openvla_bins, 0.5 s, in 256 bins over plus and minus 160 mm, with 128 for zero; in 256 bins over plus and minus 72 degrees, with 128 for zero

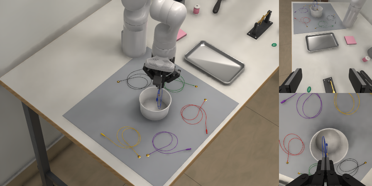R 70 -35 1562, -4 64 77, -97 -20 12, 0. L 519 -376 1738, -69 67 27, -55 -73 42, 85. Camera 1322, 3 -64 -77

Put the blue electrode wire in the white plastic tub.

114 155 164 128 128 128 0 128 128 128 128 128 128 255
